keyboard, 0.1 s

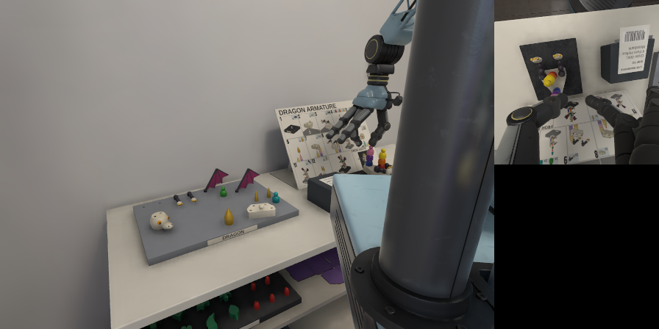R 386 241 873, -9 100 -2, -95 -10 -29, 31, tips 0 -28 175, 30 121 160, 0 26 177, -30 122 159. Camera 409, -1 34 94, 100 4 0

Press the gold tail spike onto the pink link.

> a19 f2 s16 z5 ring 0 2 -2
